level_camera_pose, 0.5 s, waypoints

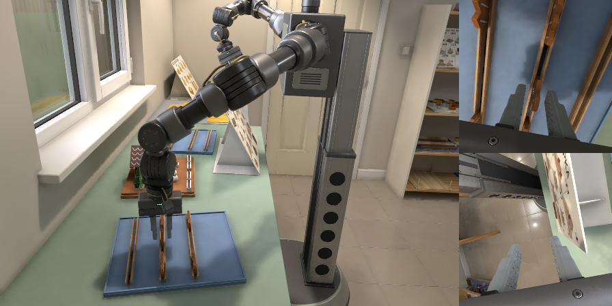R 55 294 1699, 46 84 -28, -87 49 4, 40. L -166 581 814, 0 100 0, -98 0 -18, 27. Base. Camera 636, 1 38 92, 100 -3 0
R514574675546584472413549504040 L459645453500600500402500482027 B500500500

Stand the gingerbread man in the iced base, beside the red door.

L458645453501600500402501482000
